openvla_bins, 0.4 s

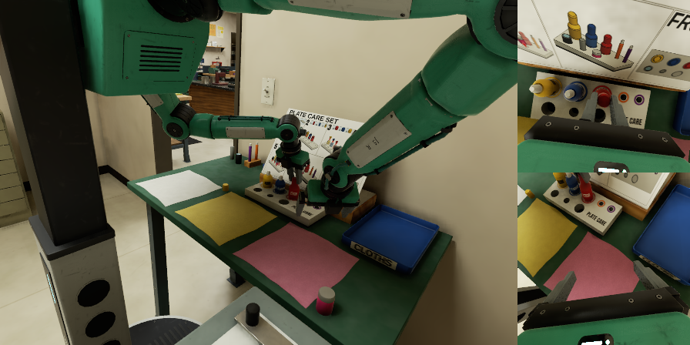R 164 102 731, -5 56 83, 100 3 3, 110. L 133 23 1016, 18 79 59, 72 30 -62, 24. Base. Camera 507, 6 -92 -38

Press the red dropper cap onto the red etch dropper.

128 128 128 128 128 128 255 127 132 130 128 128 128 1 128 128 128
